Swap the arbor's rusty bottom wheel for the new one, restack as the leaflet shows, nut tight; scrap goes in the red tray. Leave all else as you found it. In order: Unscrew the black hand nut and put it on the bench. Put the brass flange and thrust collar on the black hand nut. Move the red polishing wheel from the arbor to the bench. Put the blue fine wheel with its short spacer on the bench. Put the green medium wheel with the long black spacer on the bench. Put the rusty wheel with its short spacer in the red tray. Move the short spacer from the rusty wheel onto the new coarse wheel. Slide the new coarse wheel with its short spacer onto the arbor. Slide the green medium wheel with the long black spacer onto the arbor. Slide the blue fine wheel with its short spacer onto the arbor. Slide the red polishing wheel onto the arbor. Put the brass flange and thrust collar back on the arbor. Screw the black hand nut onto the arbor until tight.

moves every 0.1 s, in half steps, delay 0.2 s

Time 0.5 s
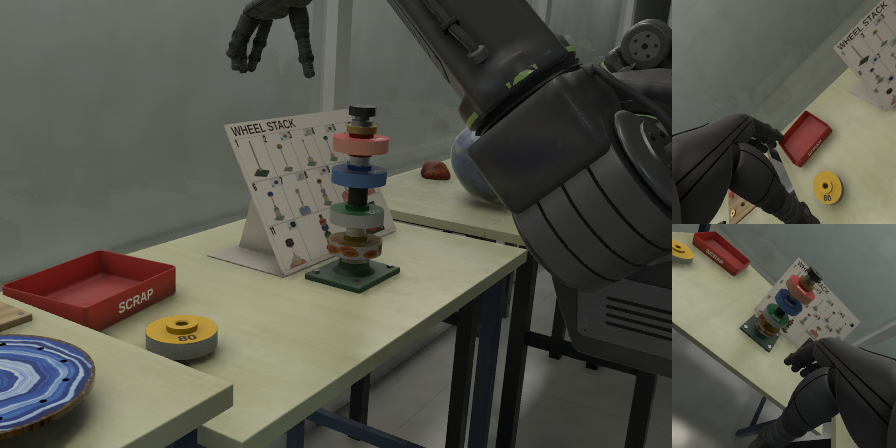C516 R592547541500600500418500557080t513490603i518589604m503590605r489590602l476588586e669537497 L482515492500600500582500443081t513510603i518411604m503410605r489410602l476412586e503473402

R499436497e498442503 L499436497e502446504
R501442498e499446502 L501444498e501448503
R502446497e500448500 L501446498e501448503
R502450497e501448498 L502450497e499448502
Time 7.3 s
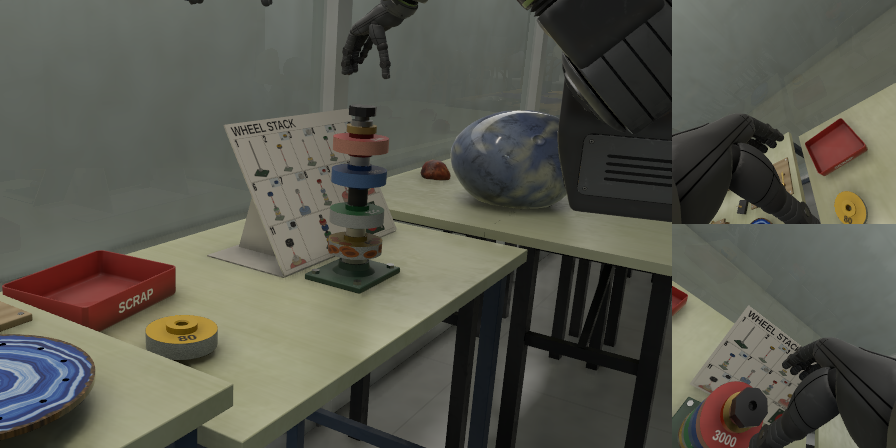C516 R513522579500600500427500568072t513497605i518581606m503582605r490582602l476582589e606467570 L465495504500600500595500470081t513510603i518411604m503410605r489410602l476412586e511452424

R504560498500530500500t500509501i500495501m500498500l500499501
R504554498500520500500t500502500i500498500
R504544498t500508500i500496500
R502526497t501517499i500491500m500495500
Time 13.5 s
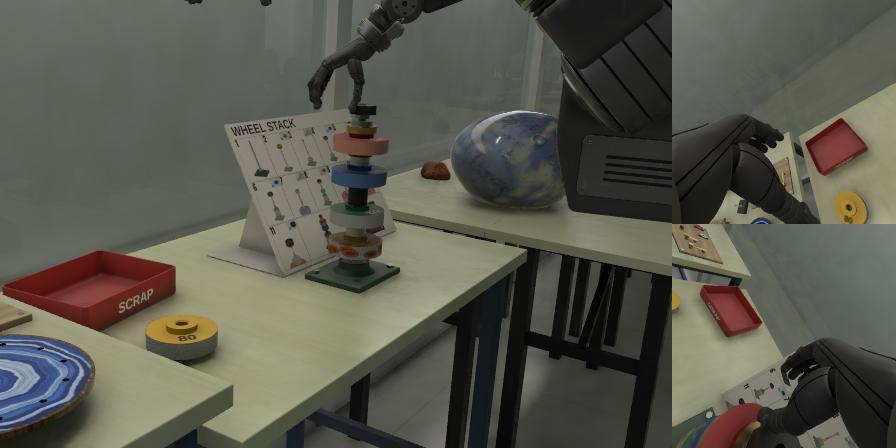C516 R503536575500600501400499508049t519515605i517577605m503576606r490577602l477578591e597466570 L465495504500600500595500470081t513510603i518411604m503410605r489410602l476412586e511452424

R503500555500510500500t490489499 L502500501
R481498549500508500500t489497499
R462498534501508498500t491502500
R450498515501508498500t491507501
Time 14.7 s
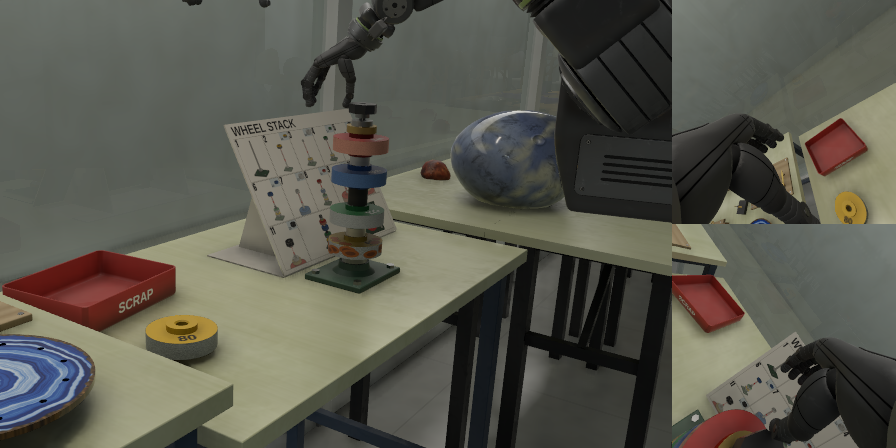C516 R498536579500600500403500523048t505516603i517577605m503576606r490577602l477578591e590461566 L464496504500600500595500470081t513510603i518411604m503410605r489410602l476412586e511452423

R552502530500510500500t502481499
R536502546500508500500t497484499
R511500553500508500500t496490499
R487500550500508500500t495496500
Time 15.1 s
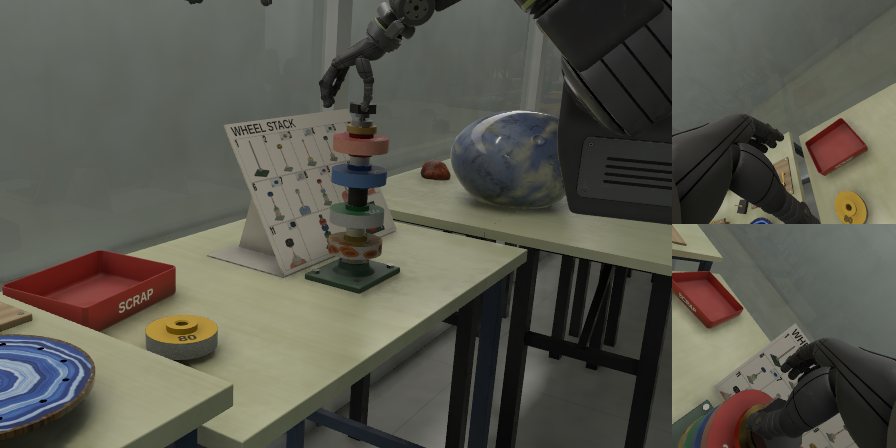C516 R507536578499600500404499529061t524503604i517577605m503576606r490577602l477578591e597459565 L465495504500600500595500470081t513510603i518411604m503410605r489410602l476412586e511452424

R467498537500510500500t494502500
R453498521500510500500t493507501
R447498499500510500500t492512501
R450498475502510501500t499513501
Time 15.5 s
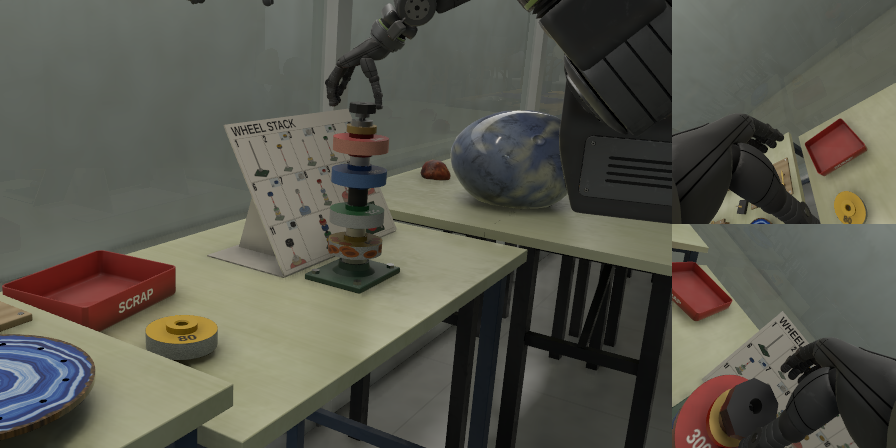C516 R508536586500600500406500534076t518488602i517577605m503576606r490577602l477578591e597463568 L465495504500600500595500469081t513510603i518411604m503410605r489410602l476412586e511453424

R466498455502510501500t505511501
R489496443502510501500t510507501e476470477
R517496443499512502500e504482489
R539498453499512502500t512494502e528494500
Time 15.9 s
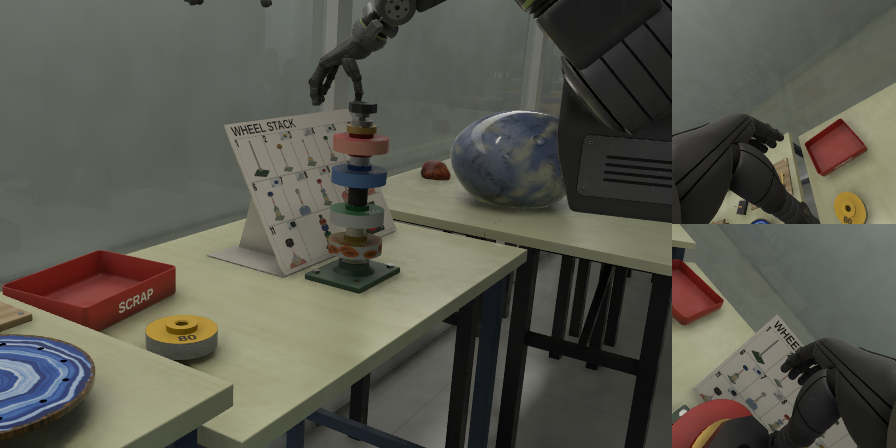C516 R499536586500600500408500538058t500506602i517577605m503576606r490577602l477578591e588460566 L464496505500600500595500470081t513510603i518411604m503410605r489410602l476412586e511453424

R553500475499510502500t511487501e542500503
R559502497500510500500t506483501e546504504
R553502524500510500500t499483500
R540500539500510500500t497486499
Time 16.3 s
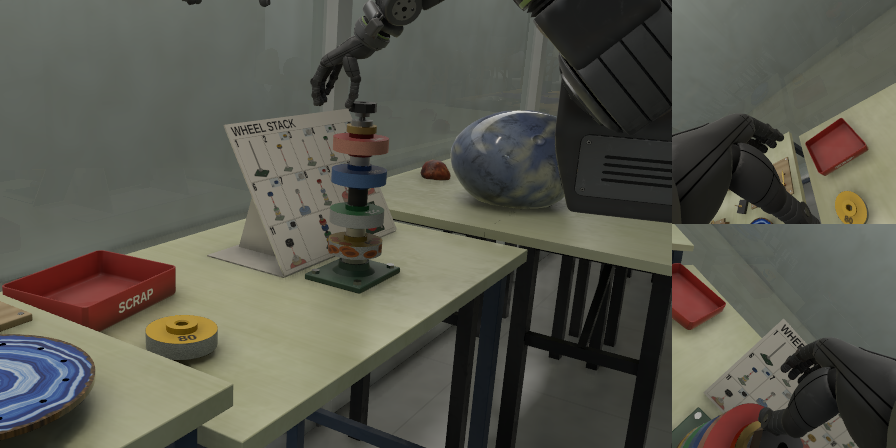C516 R502535578500600500410500544050t519514604i517577605m503576606r490577602l477578591e591458564 L465495503500600500595500470081t513510603i518411604m503410605r489410602l476412586e511452424

R518500549500508500500t492492499
R496498551500508500500t491498500
R475498543501508498500t491503501
R459498532502508501500t492508501
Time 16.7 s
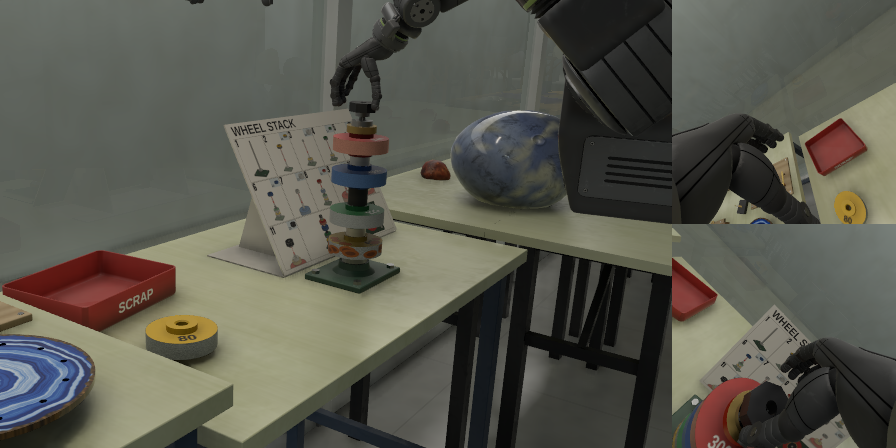C516 R509536583500600500413500549071t523493603i517577605m503576606r490577602l477578591e598459566 L465495504500600500595500469081t513510603i518411604m503410605r489410602l476412586e511453424

R453498526502510501500t495511501
R462498522502510501500t500511501
R506496517502510501500t504508501
R551494508502510501500t504504501e537492496
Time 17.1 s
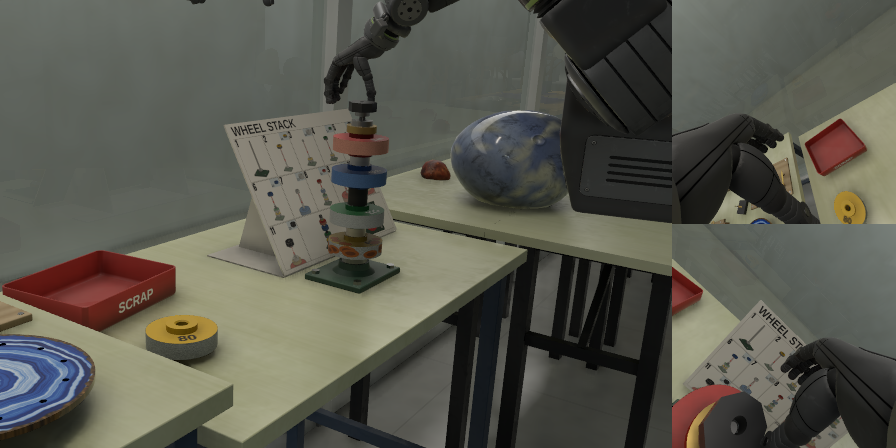C516 R505536590500600500415500553067t507497603i517577605m503576606r490577602l477578591e593461567 L465495505500600500595500469081t513510603i518411604m503410605r489410602l476412586e511453424

R577496482501510503500t503500501e555480488
R575498454500510500500e548468477
R543500426500510500500e522470478
R511500416501508498500e503488490
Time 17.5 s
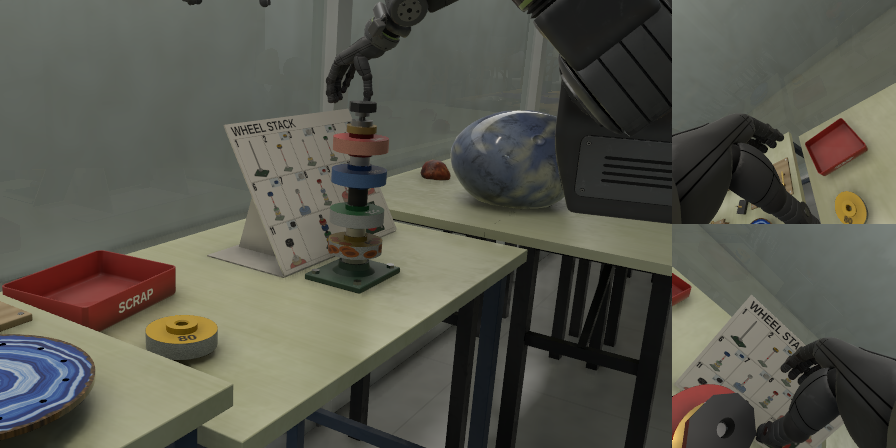C516 R508535592500600501418499557060t512504605i517577605m503576606r490577602l477578591e596460566 L465495504500600500595500470081t513510603i518411604m503410605r489410602l476412586e511452424

R494500434e494500499
R494500462498504499500e495506504
hold
hold
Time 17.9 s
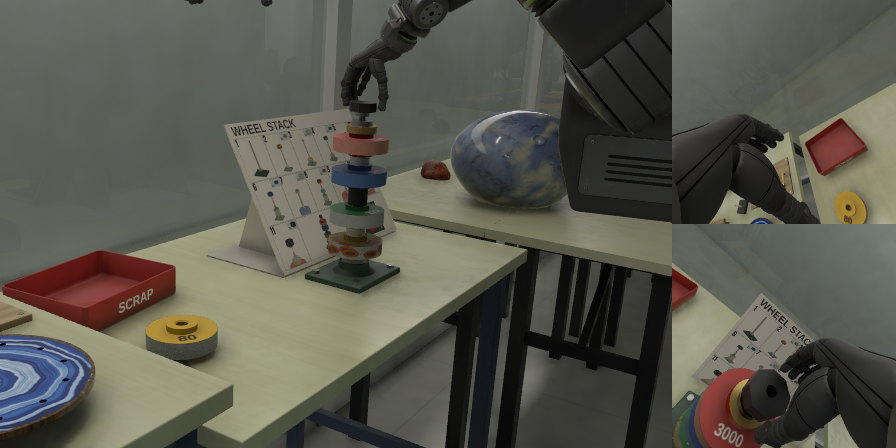C516 R513535581500600501421499561061t512503605i517577605m503576606r490577602l477578591e599457564 L465495504500600500595500470081t513510603i518411604m503410605r489410602l476412586e511452424

R504498498500500500500
hold
Rt501503500i500495500m500495500r500495500l500495501
Rt501509500i500489500m500489500r500489500l500489501
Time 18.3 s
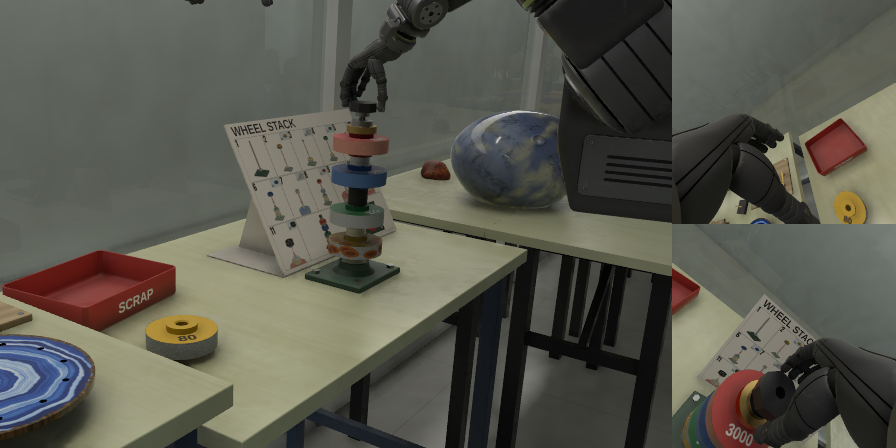C516 R513536579500600500422500562061t512503605i517577605m503576606r490577602l477578591e599457564 L465495504500600500595500470081t513510603i518411604m503410605r489410602l476412586e511452424

Rt500509500i500489500m500488500r500488500l500489501
Rt500509500i500490500m500495500r500493500l500495500
R502498497t500504500i501500500r500495500l500495500
Rt500508499i500495499m500496499
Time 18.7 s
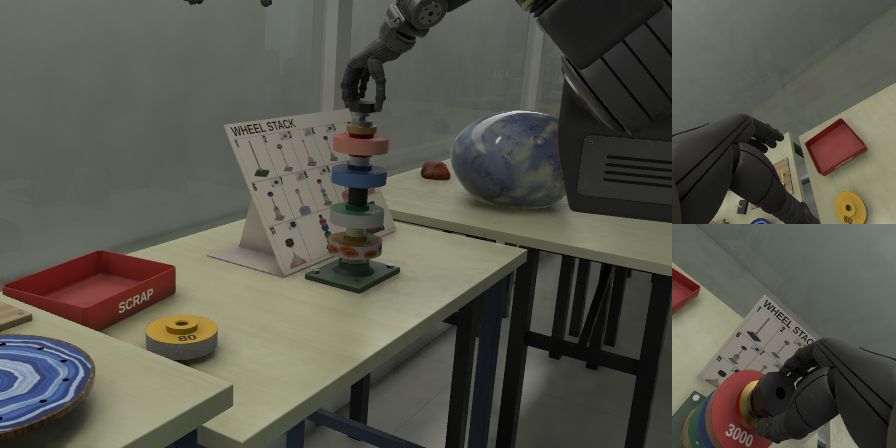C516 R513536579500600500421500562045t513509605i517568606m503567606r490567602l477568592e599457564 L465495504500600500595500470081t513510603i518411604m503410605r489410602l476412586e511452424

Rt501520496i500489498m500493498
Rt502528492i499483496m500490497
R502498497500484500500
R502498497500458500500t503530491i500480496m500486497r500496500l500496500
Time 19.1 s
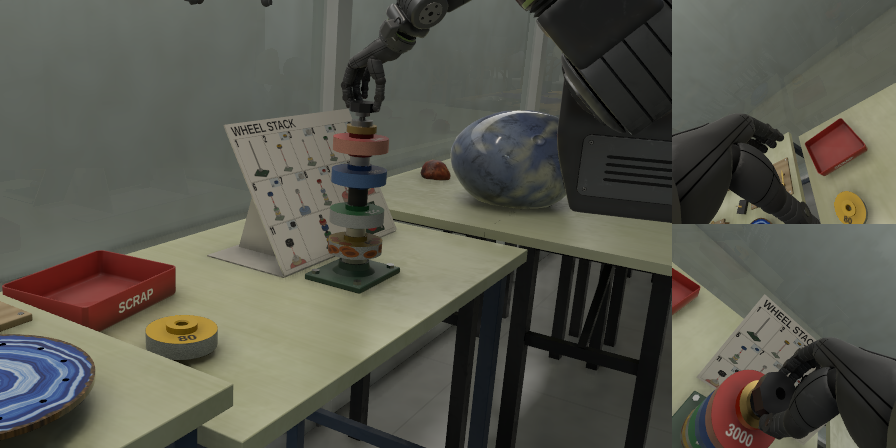C516 R513536579500600500421500562042t513512605i518567605m503567606r490562602l477563592e599457564 L465495504500600500595500470081t513510603i518411604m503410605r489410602l476412586e511452424

R501498498500426500500
R501496498500402500500r500496500
R501496498500392500500
R502498497499394502500t502528492
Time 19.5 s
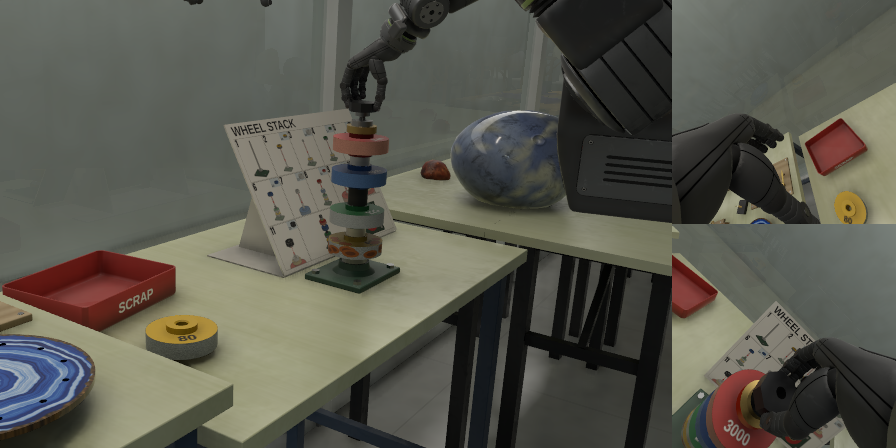C516 R513536579501600500411500546040t513514604i518567605m503566606r490559602l477560592e602461566 L465495504500600500595500470081t513510603i518411604m503410605r489410602l476412586e511452424

R502494497501412503500t502526493i499481496m501487497
R502484497501444503500t502525494i499483497m501488497
R503472495t502524494i499484497
R503464495t501523495m500489497
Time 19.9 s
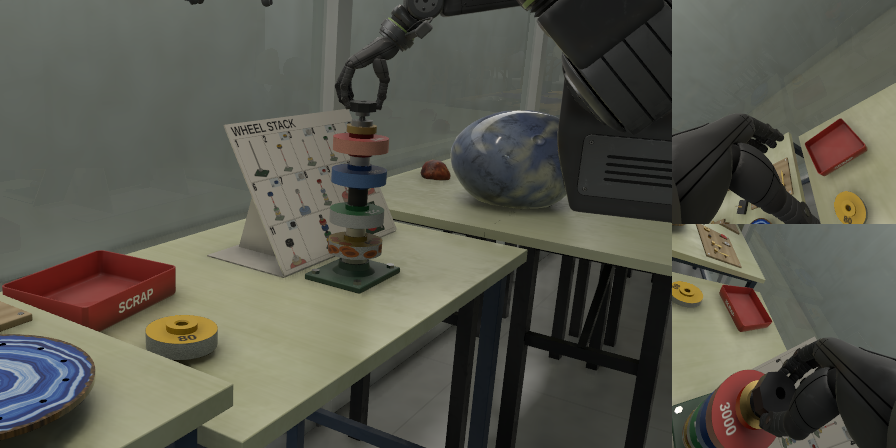C516 R512536579500600500400500490040t513513604i518566605m503566606r490557602l477559592e609482576 L465495504500600500595500470081t513510603i518411604m503410605r489410602l476412586e511452424

R503464495t501522495i499485497
R504476498
hold
Rt501524494
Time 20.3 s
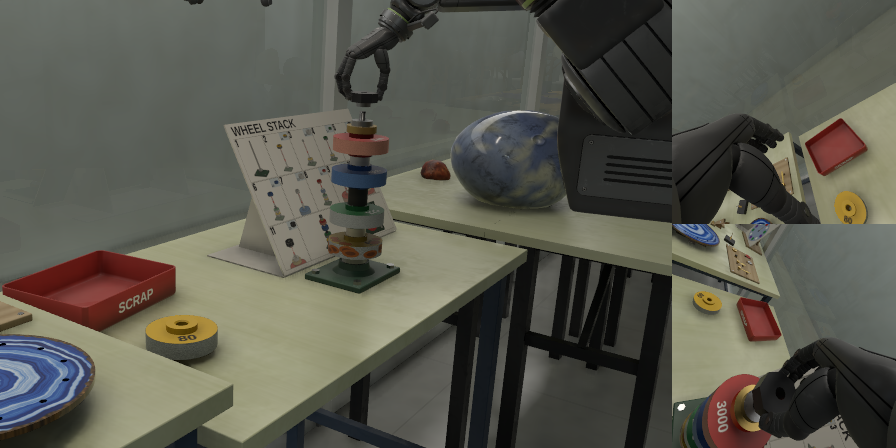C516 R513531579500600501402500479041t513512604i517566605m504566606r490557602l477559592e609484577 L465495504500600500595500470081t513510603i518411604m503410605r489410602l476412586e511452424

Rt501526494i500484497
hold
Rt501527493i500483497m500488497
R517494491500496500500
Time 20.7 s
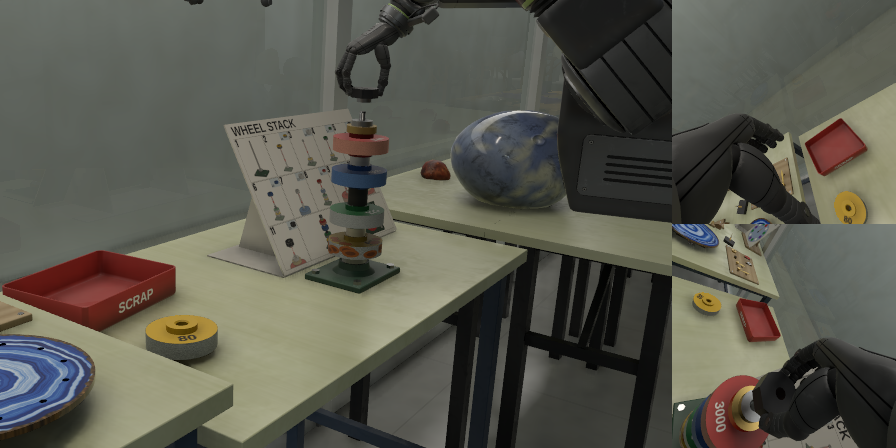C516 R513530579500600500402500479040t513512604i517566605m503565606r490557602l477559592e609483577 L465495504500600500595500470081t513510603i518411604m503410605r489410602l476412586e511452424

R536490486500492500500e527526502
R562490476500486500500e550522494
R584498470500480500500e569498480
R596524470500476500500t502526494m501489498
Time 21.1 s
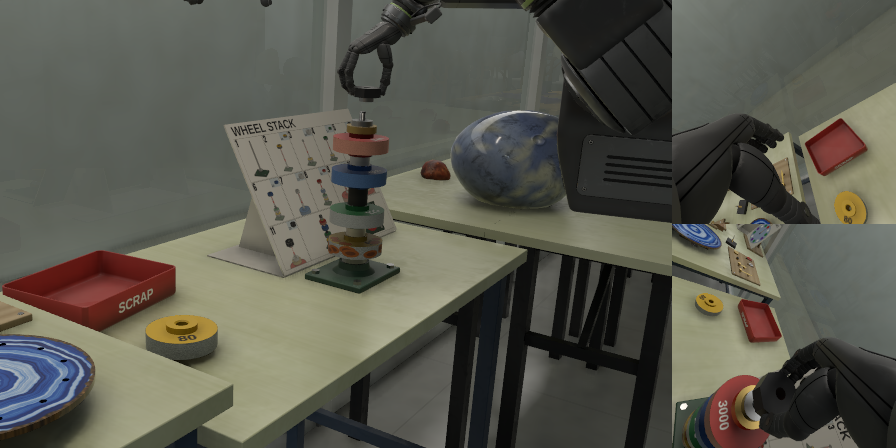C516 R514529579500600500403500477040t513512604i517566605m503565606r490557602l477559592e611485577 L465495504500600500595500470081t513510603i518411604m503410605r489410602l476412586e511452424

R599554472498474499500
R591584479499474497500
R581604484499476497500t501524495i500485497
R567616488499476497500t501523495m500490497
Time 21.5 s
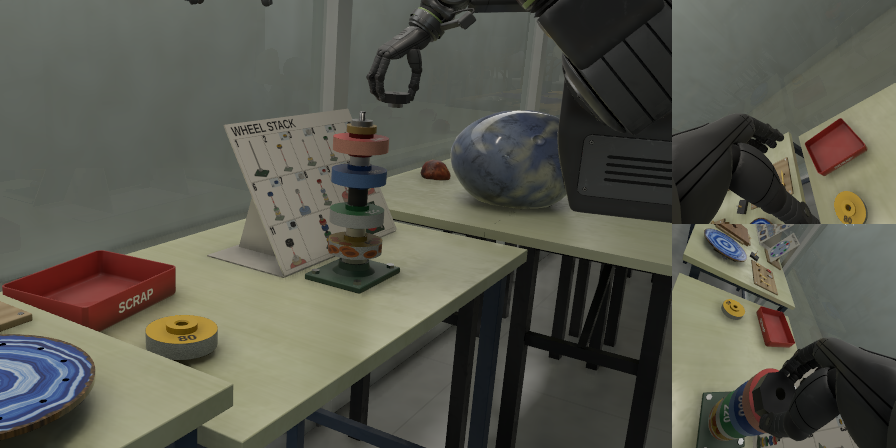C516 R528532574499600501406499465040t513512604i518565605m504565606r490557602l477559592e623483573 L465495504500600500595500470081t513510603i518411604m503410605r489410602l476412586e511452424

R556622486498478499500i499486497
R545624487500480500500t501522495
R539628485500480500500t502523495
R530630485501482498500t502525494i500486497
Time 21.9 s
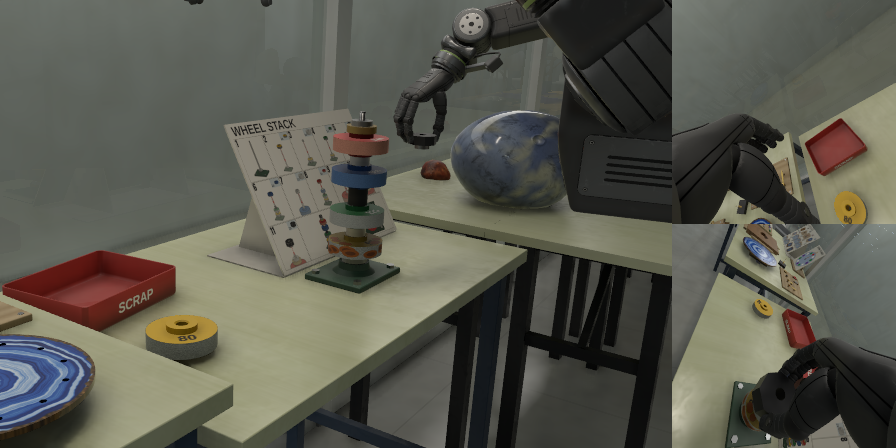C516 R540550572499600500412499453041t513512604i518565605m504565606r490557602l477559592e628484570 L465495504500600500595500470081t513510603i518411604m503410605r489410602l476412586e511452424

R521630487501484498500t502526494i500485497m500490497
R512630486501486498500t502527494
R505632484501486498500i500484497
R497632485500488500500
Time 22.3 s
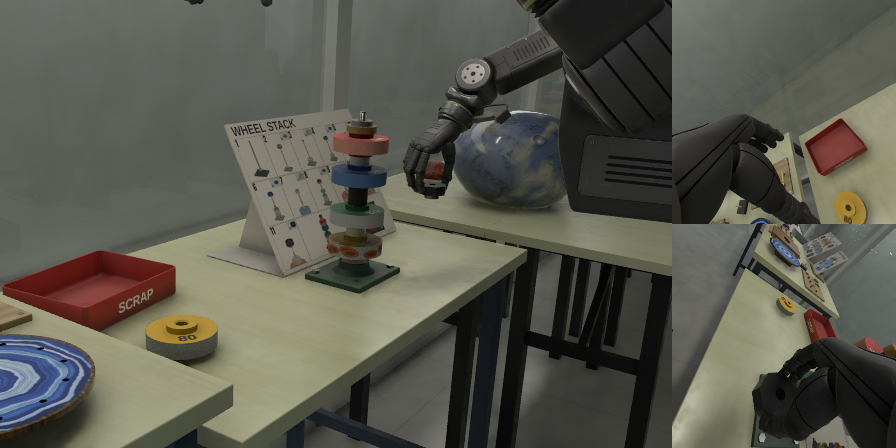C516 R545572570500600500417499444040t513512604i517565605m503565606r490557602l477559592e626491573 L465495504500600500595500470081t513510603i518411604m503410605r489410602l476412586e511452424

R491630483502490501500
R489618487502492501500
R492602491
R495576493
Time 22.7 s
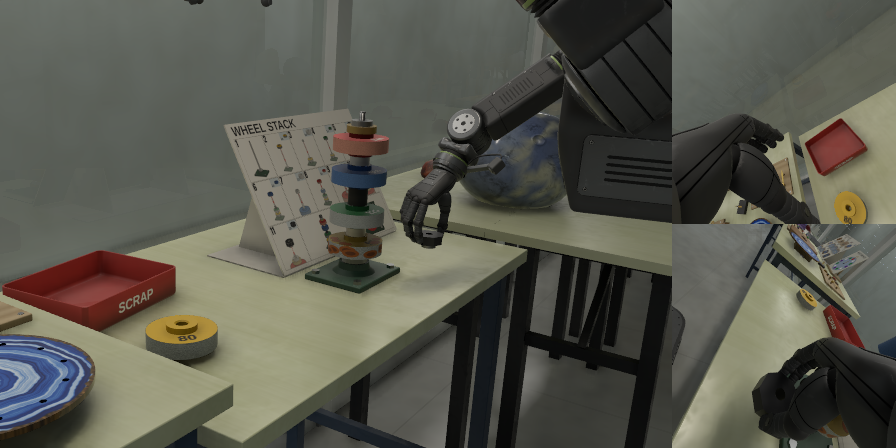C516 R544594568500600499422499438040t513512604i518565605m503565606r490557602l477559592e618504578 L465495504500600500595500470081t513510603i518411604m503410605r489410602l476412586e511452424

R500554496
R502530497t501526494i499485497
R501514498
hold
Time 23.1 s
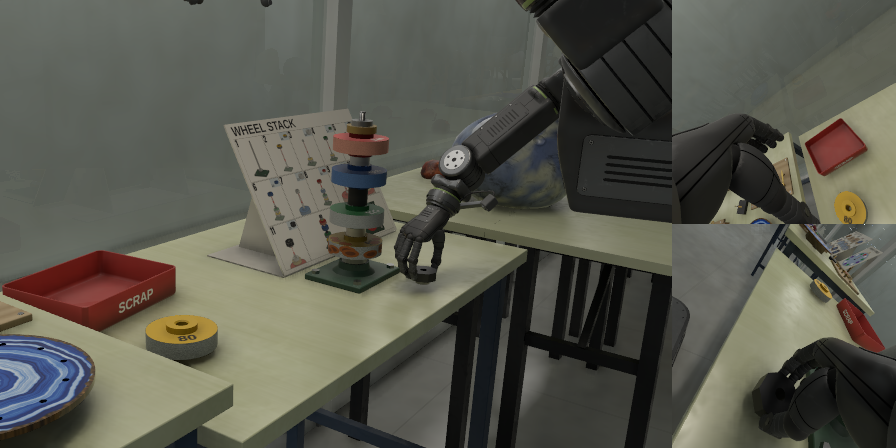C516 R543609567500600499423500436040t513512604i518565605m503565606r490557602l477559592e612513579 L465495504500600500595500470081t513510603i518411604m503410605r489410602l476412586e511452424

hold
hold
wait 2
R500498500500498500500
hold
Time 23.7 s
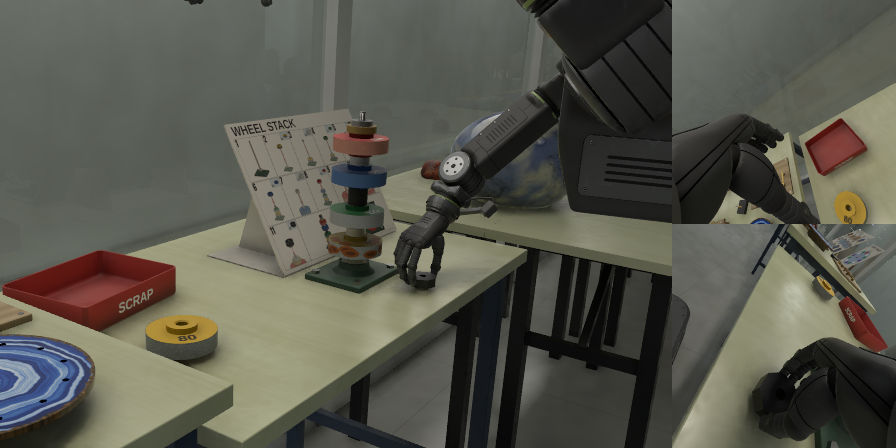C516 R543611567500600500423500436040t513512604i517565605m503565605r490557602l477559592e611515579 L465495504500600500595500470081t513510603i518411604m503410605r489410602l476412586e511452424

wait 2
Rt501523495i500487498m501491498
Rt500510499i500494499m500496499
Rt500499500i500501500m500501500
R502494497t500499500i500501500r500501500l500501500
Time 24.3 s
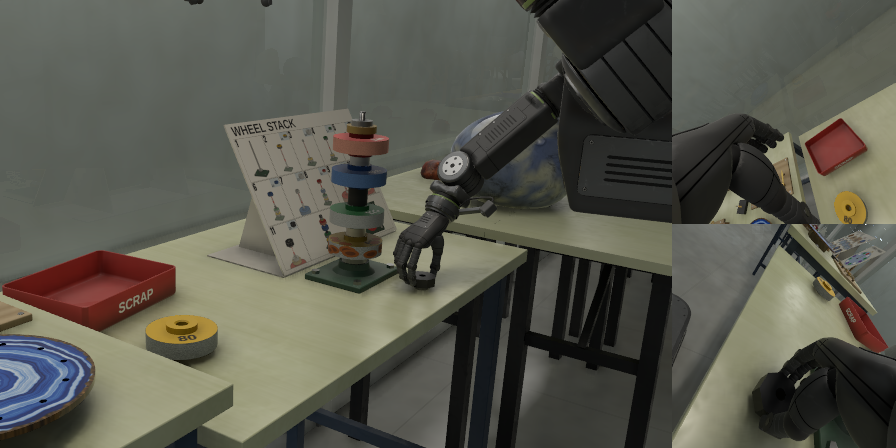C516 R543611568500600500424500436041t513512604i517565605m503565606r490557602l477559592e611515579 L465495504500600500595500470081t513510603i518411604m503410605r489410602l476412586e511452424

R500478496500502500500t500499500i500502500m500502500r500503500l500503500
R498456492500504500500t500499500i500502500m500502500r500504500l500504500
R493426480500510500500t500496500i500504500m500504500r500506500l500506500
R485402466500518500500t500492500i500509500m500509500r500514500l500514499
R472384456500524500500t500490500i500511500m500511500r500515501l501515498
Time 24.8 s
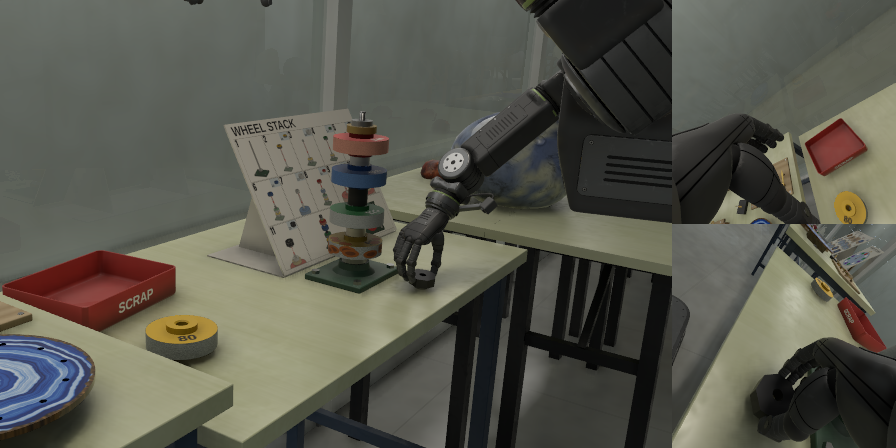C516 R543608567500600500423500436046t513509605i517568605m503568606r490560602l477562592e612513579 L465495504500600500595500470081t513510603i518411604m503410605r489410602l476412586e511452424

R461374452500528500500r500513500
R451372453500530500500r500508499
R444372456500534500500t500499500
R439372462500536500500
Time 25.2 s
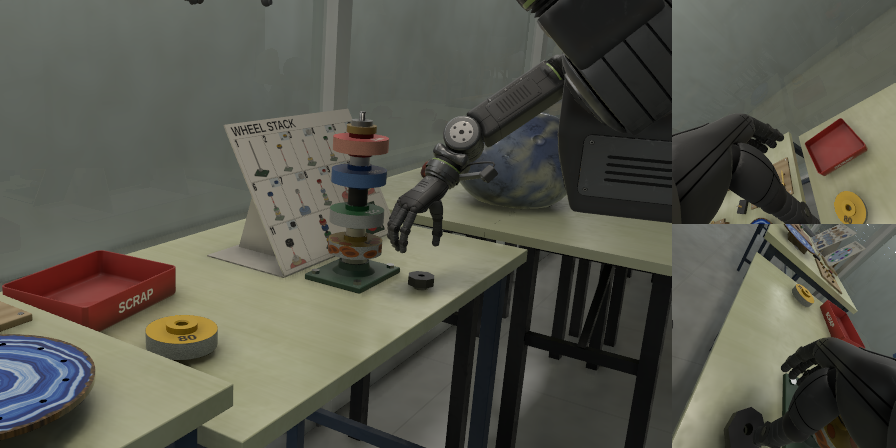C516 R539591562500600500416500446066t513500605i517579605m503578606r489576603l477577590e617504578 L465495504500600500595500470081t513510603i518411604m503410605r489410602l476412586e511452424

R436374470500538500500
R433374480499540502500
R431374488499542502500
R430372501499544502500
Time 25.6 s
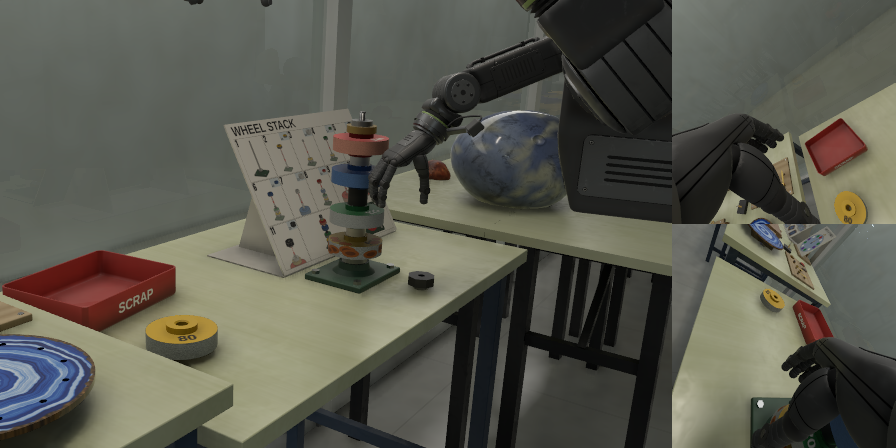C516 R529570555501600501407501462068t513499605i517580605m503579606r489580602l477578590e618500577 L465495504500600500595500470081t513510603i518411604m503410605r489410602l476412586e511452424

R433374516499546502500
R439380538500548500500
R447392559502548501500
R465420584502548501500
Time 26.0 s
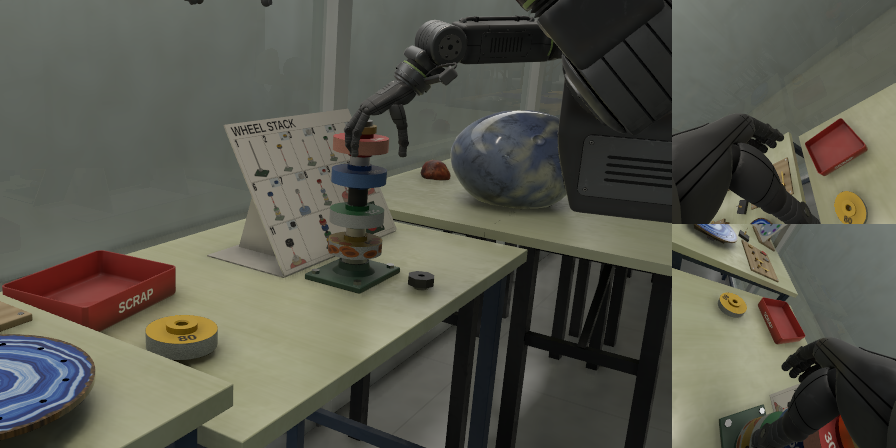C516 R518550555500600500401500486068t513499605i517580605m503579606r489580602l477578590e613505579 L465495504500600500595500470081t513510603i518411604m503410605r489410602l476412586e511452424

R484454599502548501500
R503502594500546500500
R512540579502542501500
R515562550502532501500
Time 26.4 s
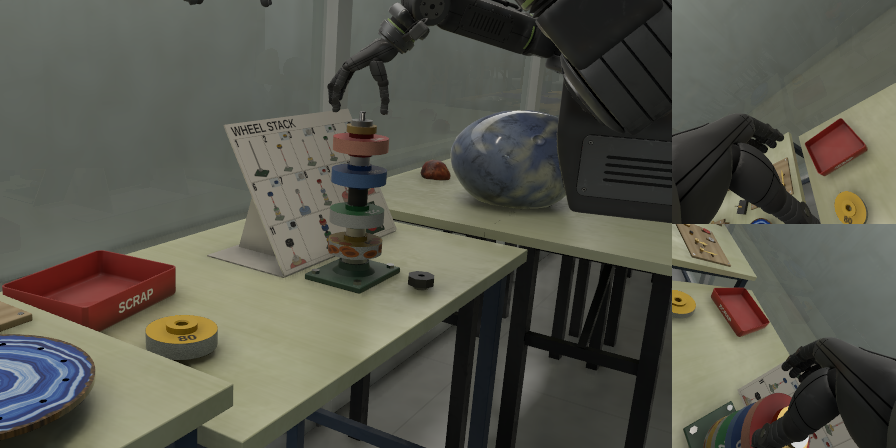C516 R511535568500600500401500513068t513499605i517580605m503579606r489580602l477578590e605509580 L465495504500600500595500470081t513510603i518411604m503410605r489410602l476412586e511452424

R510562527
R507544508
R503522502500504500500
hold
